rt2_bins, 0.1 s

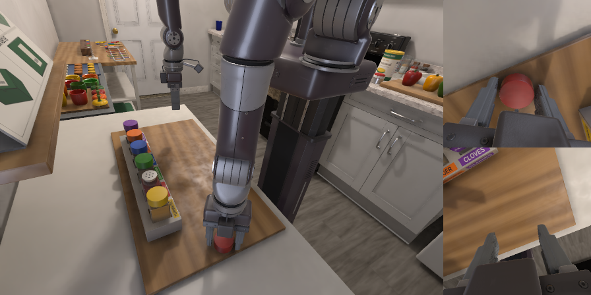R 297 -216 162, 0 0 -100, -26 -96 0, 59. L 351 284 30, 0 0 -100, 82 -57 0, 55. Base. Camera 525 525 495, -43 -71 -57, -88 47 7

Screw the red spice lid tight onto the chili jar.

0 128 128 128 128 128 128 95 128 128 128 128 128 128 142 128 128 128
